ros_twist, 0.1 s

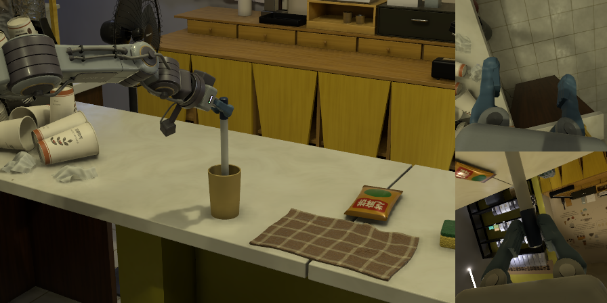R 602 -520 238, 83 -18 -53, 23 97 2, 15. L 330 19 407, -15 -35 -92, -89 45 -3, 72. Camera -634 -1315 685, 79 50 -35, 53 -85 -1

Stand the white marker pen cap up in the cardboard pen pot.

right_twist: {linear: {x: -0.002, y: -0.002, z: -0.168}, angular: {x: 0.00, y: 0.00, z: 0.00}}
right_gripper: {position: 0.000}
left_twist: {linear: {x: 0.000, y: 0.000, z: 0.000}, angular: {x: 0.00, y: 0.00, z: 0.00}}
left_gripper: {position: 0.072}
